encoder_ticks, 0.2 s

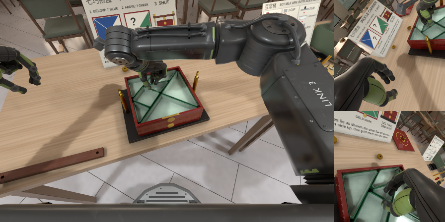R joints 98 -2 -96 85 68 -102 113, 482 59 117, -5 -3 -100, 87 -49 -3, 16, tips 15 31 125, 23 62 125, 7 62 125, -10 41 66, -21 40 59. L joints 109 94 -82 122 98 -76 8, 371 368 223, 0 -1 -100, -93 37 0, 19, tips 15 -30 124, 24 -64 125, 7 -64 126, -10 -40 66, -22 -39 60. Torso joints 361. Base. Head 0 55. Camera 94 4 499, 57 0 -82, 0 -100 0
3162,2028,960,3017,2817,883,3332,16,15,31,125,23,62,125,7,62,125,-10,41,66,-21,40,59,3286,3117,1113,3431,3168,1178,2139,19,15,-30,124,24,-64,125,7,-64,126,-10,-40,66,-22,-39,60,361,0,0,2048,2048,2674

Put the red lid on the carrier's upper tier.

3222,2082,963,3087,2861,890,3311,16,15,32,125,24,63,126,6,62,125,-10,41,66,-21,40,59,3285,3117,1113,3433,3167,1179,2140,19,15,-30,124,24,-64,125,7,-64,126,-10,-40,66,-21,-39,59,362,0,0,2048,2048,2674
